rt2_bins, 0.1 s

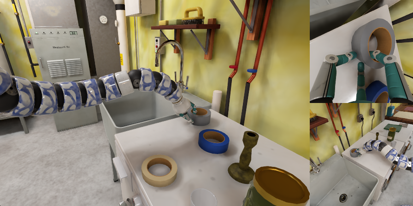R 910 -269 35, 60 -7 -80, 30 -91 30, 27, tips 0 -22 145, 20 12 146, -17 9 145. Camera 289 -797 465, 54 74 -40, 80 -60 -1

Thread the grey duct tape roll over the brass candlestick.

0 128 128 130 128 128 128 234 128 128 128 128 128 128 128 128 128
